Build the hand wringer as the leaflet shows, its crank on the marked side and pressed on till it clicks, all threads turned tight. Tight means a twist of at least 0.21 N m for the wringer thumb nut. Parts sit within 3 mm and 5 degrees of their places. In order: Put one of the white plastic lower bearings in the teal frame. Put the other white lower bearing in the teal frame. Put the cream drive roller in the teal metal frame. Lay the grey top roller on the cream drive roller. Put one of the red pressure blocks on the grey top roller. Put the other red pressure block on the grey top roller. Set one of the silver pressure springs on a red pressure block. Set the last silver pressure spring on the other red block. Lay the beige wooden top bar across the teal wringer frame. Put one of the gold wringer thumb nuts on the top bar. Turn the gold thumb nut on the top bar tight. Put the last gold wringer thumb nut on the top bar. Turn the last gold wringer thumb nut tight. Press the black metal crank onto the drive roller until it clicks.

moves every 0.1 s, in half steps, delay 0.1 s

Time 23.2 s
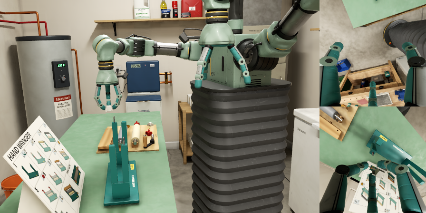C513 R441563545500600500518500402027t500480645i520510646m480510646e466507611 L534527453500600500472500596142t500582647i571459647m429459647e605463447

B503505504
B504506505
B504508505
B505508506
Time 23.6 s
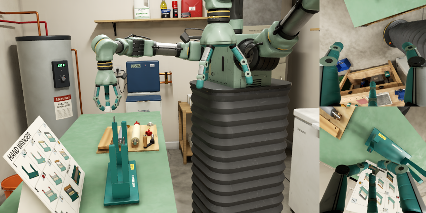C513 R441564540500600500519500402027t500480645i520510646m480510646e465507606 L535527450500600500471500596142t500582647i571459647m429459647e606463444

B505508506
B506509507
B506509507
B506509507
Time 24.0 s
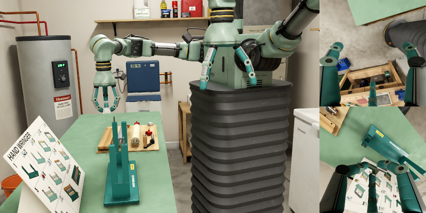C513 R440563534500600500521500402027t500480645i520510646m480510646e463507600 L536527445500600500469500595142t500582647i571459647m429459647e607463441

B505509506
B505509506
B505508506
B505507505
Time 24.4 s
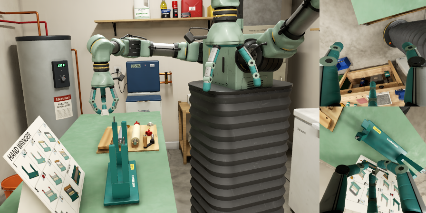C513 R440564528500600500522500403027t500480645i520510646m480510646e462507595 L537527440500600500467500595142t500582647i571459647m429459647e608463438

B504506504
B503505504
B502503503
B501502502
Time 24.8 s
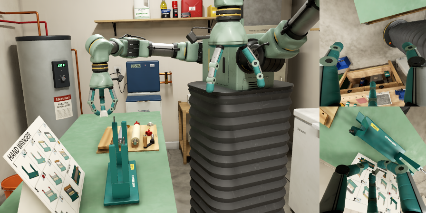C513 R440564522500600500524500403027t500480645i520510646m480510646e461507590 L538527437500600500466500594142t500582647i571459647m429459647e609463435

hold
B501501501
B502502502
B503504503
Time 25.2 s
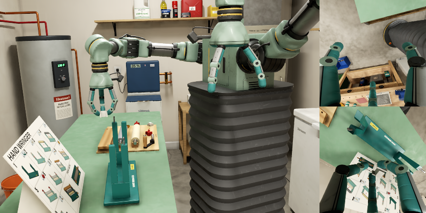C513 R440563522500600500524500403027t500480645i520510646m480510646e460507589 L539527436500600500466500594142t500582647i571459647m429459647e609463435

B504506504
B505508505
B505509506
B505509506
